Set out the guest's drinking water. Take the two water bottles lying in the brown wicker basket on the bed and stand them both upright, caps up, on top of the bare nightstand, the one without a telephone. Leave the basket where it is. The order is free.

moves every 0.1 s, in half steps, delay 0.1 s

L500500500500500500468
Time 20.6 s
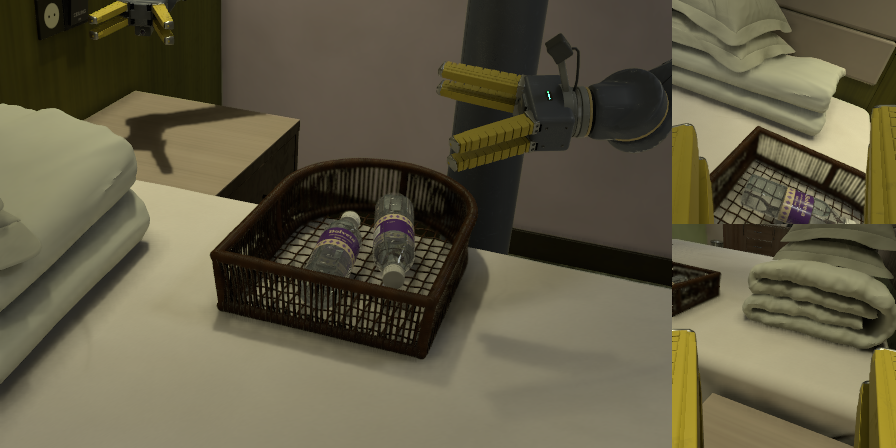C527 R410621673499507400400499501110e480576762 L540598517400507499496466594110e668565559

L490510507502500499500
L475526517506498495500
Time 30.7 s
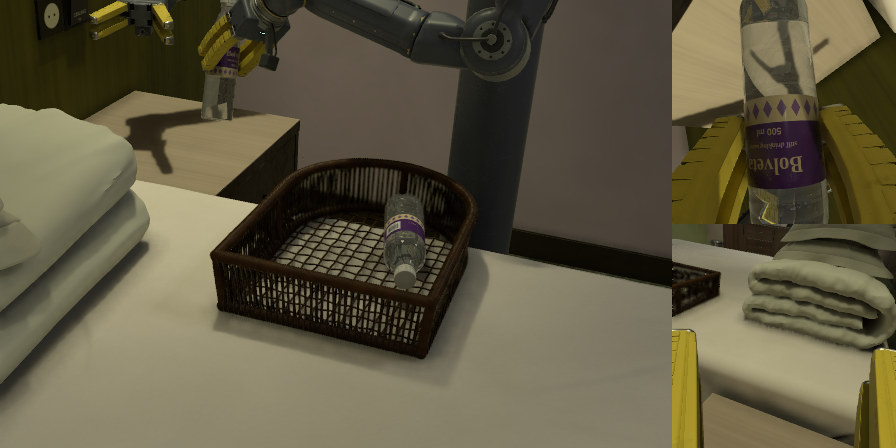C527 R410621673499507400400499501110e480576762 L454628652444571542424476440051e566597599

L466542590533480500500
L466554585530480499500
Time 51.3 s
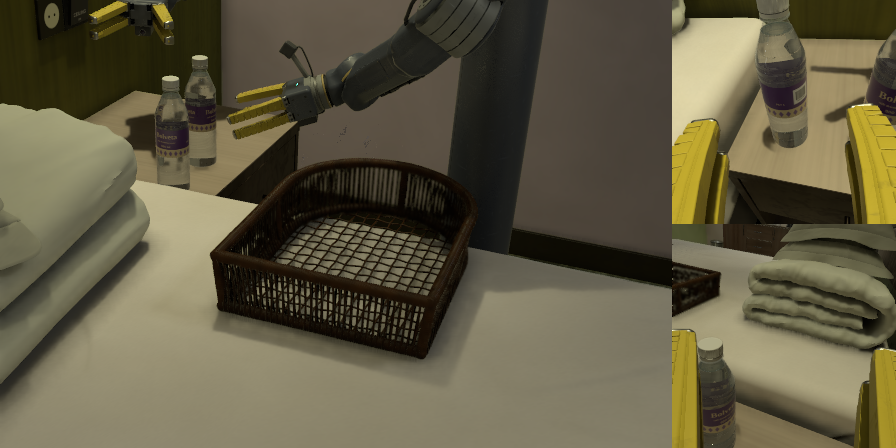C527 R410621673499507400400499501110e480576762 L463651647406534505505501600087e550582581

hold
hold
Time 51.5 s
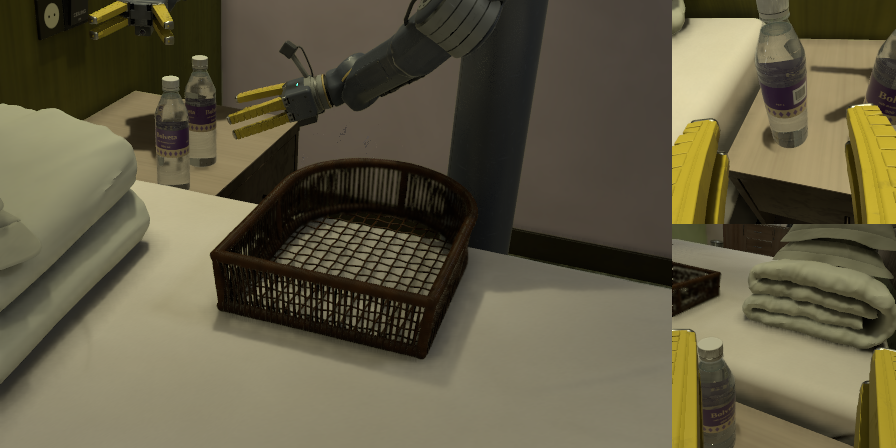C527 R410621673499507400400499501110e480576762 L463651647406534505505501600087e550582581

hold
hold
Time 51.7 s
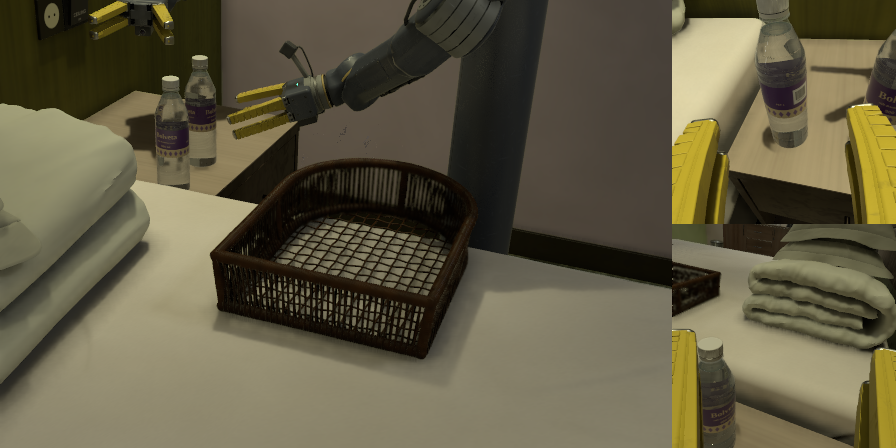C527 R410621673499507400400499501110e480576762 L463651647406534505505501600087e550582581

done
